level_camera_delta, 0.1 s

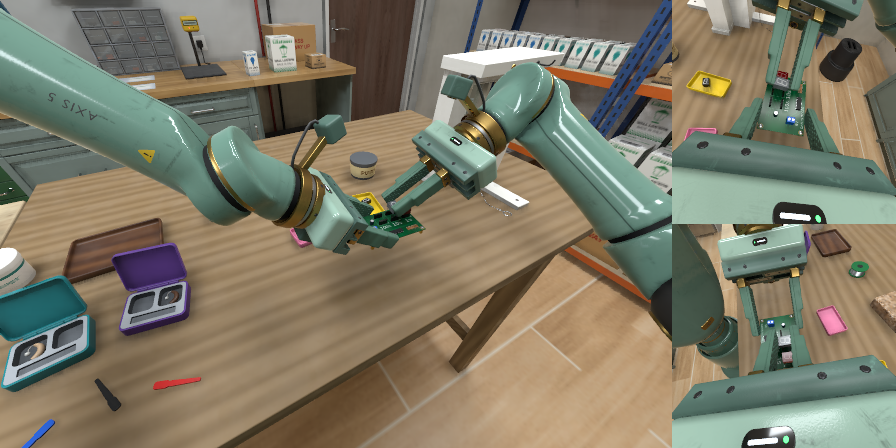R 87 228 313, -78 56 -28, -40 -9 91, 18. L 57 253 290, 75 58 33, 40 2 -92, 59. Camera 366, 0 66 75, 100 0 0

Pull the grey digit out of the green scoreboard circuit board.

R499496502492500496482 L500500500500500500490
